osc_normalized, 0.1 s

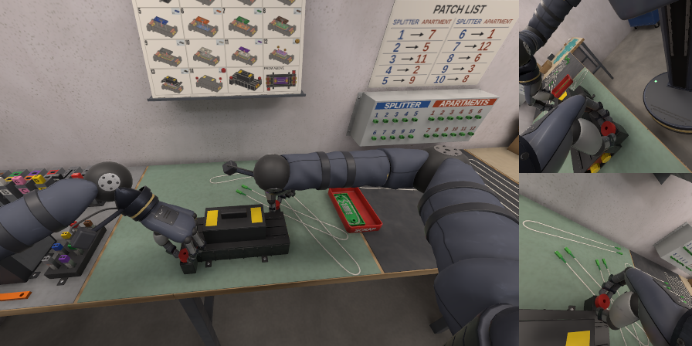R 509 -217 71, 0 0 -100, 77 -64 0, 20, tips 14 29 124, 24 64 125, 6 64 125, -10 41 57, -21 41 52. L 437 41 71, 0 0 -100, 47 88 0, 19, tips 16 -29 124, 24 -63 125, 6 -64 125, -10 -41 57, -21 -41 52. Base. Head -20 39. Camera 132 -29 519, 73 -27 -63, -35 -94 0

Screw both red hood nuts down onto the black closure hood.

[0.005, 0.002, 0.000, 0.004, -0.002, 0.230, 0.54, -0.006, -0.011, 0.001, 0.001, 0.010, 0.000, 0.000, 0.008, 0.000, 0.000, 0.000, 0.000, 0.000, 0.000, 0.000, 0.006, 0.002, -0.001, 0.001, 0.004, 0.236, 0.54, 0.001, 0.008, 0.000, 0.001, -0.008, 0.000, 0.001, -0.007, 0.000, 0.000, 0.000, 0.000, 0.000, 0.000, 0.000, 0.000, 0.000, 0.000, 0.000, 0.000]
